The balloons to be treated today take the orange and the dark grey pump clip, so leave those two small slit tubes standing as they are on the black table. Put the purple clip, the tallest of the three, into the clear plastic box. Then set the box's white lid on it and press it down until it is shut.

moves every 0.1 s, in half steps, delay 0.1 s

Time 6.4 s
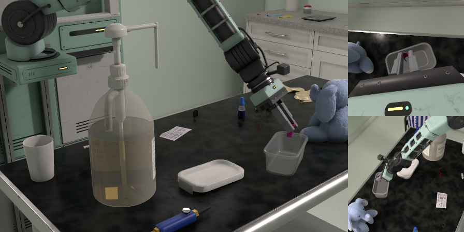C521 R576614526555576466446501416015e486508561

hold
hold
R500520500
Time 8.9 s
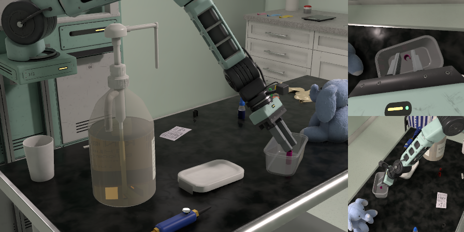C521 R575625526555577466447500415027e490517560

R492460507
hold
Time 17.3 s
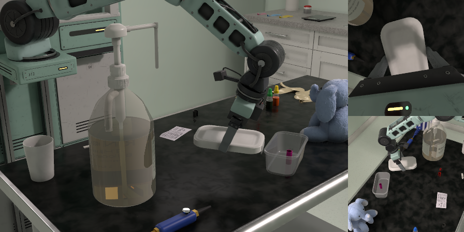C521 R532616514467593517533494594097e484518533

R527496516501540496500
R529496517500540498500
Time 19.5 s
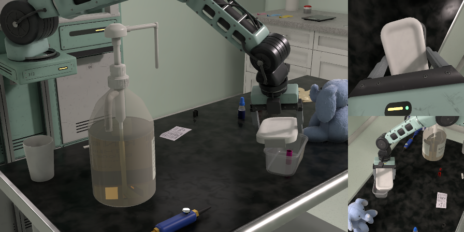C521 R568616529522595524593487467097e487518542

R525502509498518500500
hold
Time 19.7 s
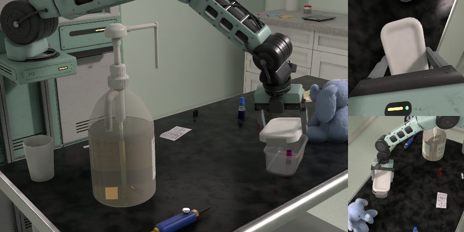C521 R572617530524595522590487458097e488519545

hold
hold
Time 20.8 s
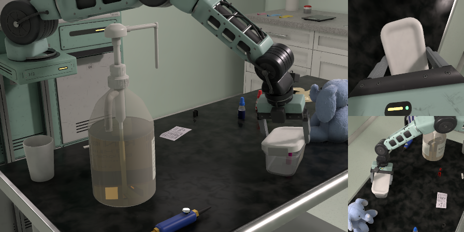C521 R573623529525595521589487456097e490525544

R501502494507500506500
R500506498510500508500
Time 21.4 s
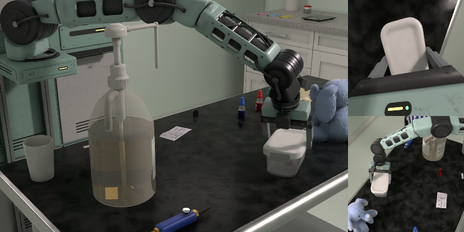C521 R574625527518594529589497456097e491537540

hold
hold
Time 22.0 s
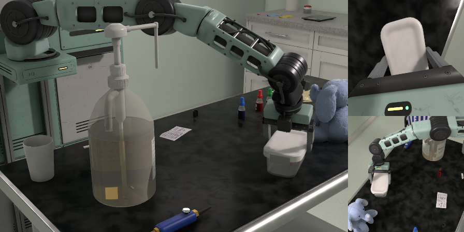C521 R574626527515593532590501455097e491541539

R499512504
R499516504
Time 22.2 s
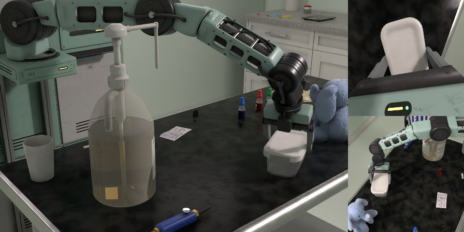C521 R574626527515593532590501455097e491542539

R499520504
hold
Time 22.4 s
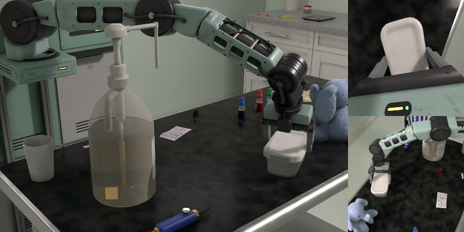C521 R574627527515593532590501456097e491542539

hold
hold
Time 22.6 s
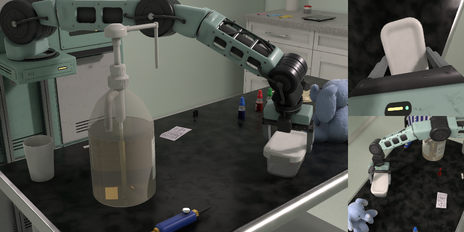C521 R574627527516593533590501456097e491543538

hold
R499516504
R499510504
R498506502
R498504502
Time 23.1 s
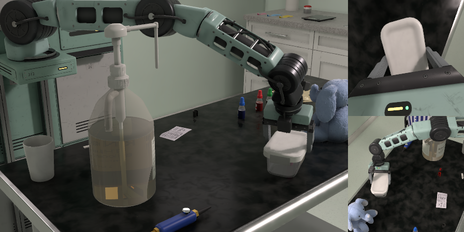C521 R574627527515593533590501456097e491542538

R498502502
hold
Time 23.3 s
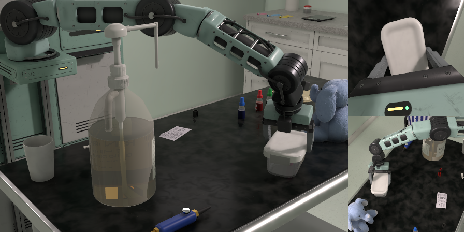C521 R574627527515593533590501456097e491542538

hold
R498502502500500498513
hold
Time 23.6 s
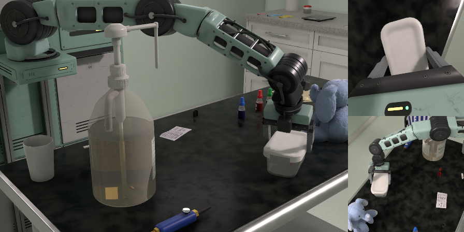C521 R574627527515593533590501455097e491542538

hold
hold
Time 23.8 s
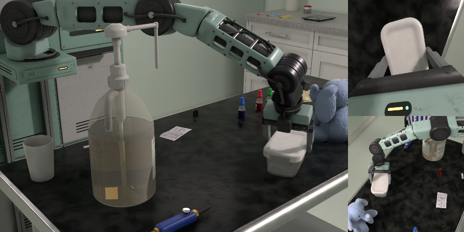C521 R574626527516593533590500456097e491541538

hold
hold
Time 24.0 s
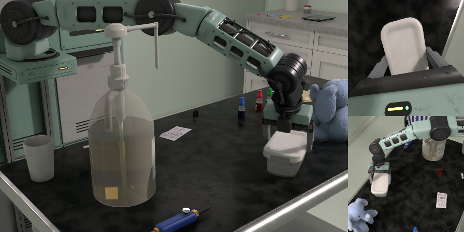C521 R574627527516593533590500456109e491541538

R500480502
R500450502
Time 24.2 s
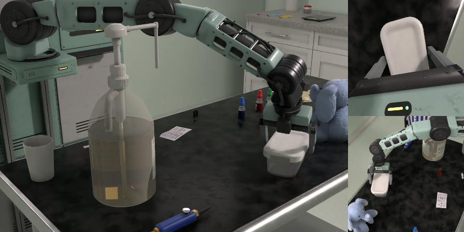C521 R574627527516593533590500456110e491542538

R497418497
R492398488
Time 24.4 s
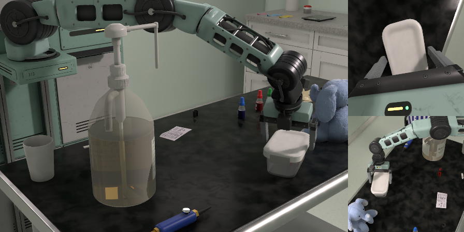C521 R574623527516593533590500455110e490538539

R488394481
R486398479
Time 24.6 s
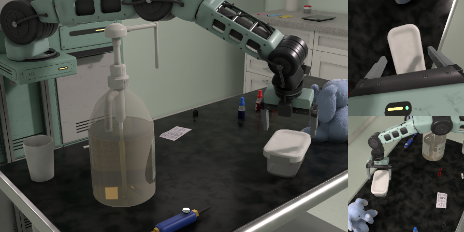C521 R573613526516593533590500455110e489531539

R489424483498498500500
R493462492
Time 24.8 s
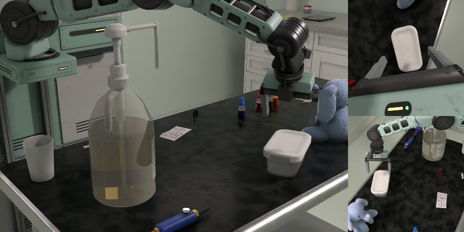C521 R572603524517593533589500455110e487524538

hold
hold
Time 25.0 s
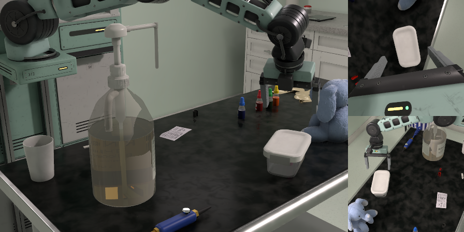C521 R572598522517593532590499456110e487522538

hold
hold
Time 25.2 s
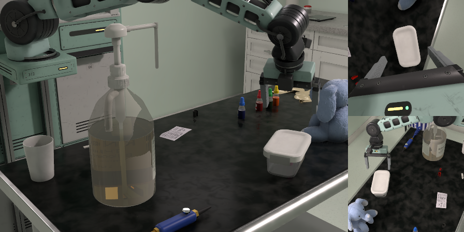C521 R571598522516593532590499456110e487522538

hold
hold
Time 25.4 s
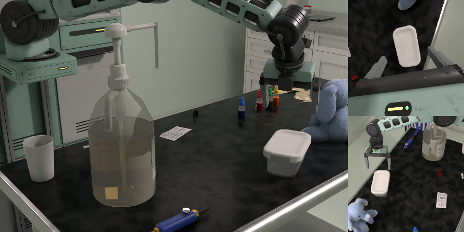C521 R571598522516593532590499456110e487522538

hold
hold
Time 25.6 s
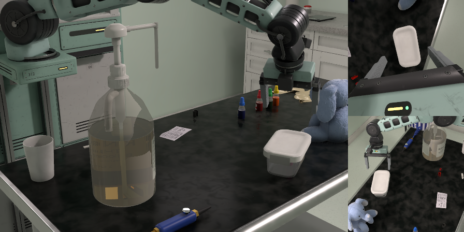C521 R571598523516593532590499456110e487522538

hold
hold
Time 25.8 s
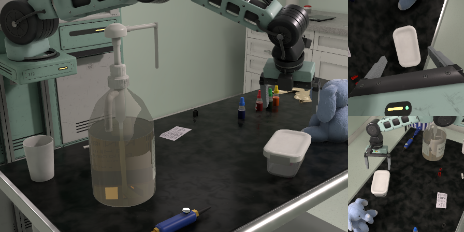C521 R571598523516593532590499456110e487522538

done
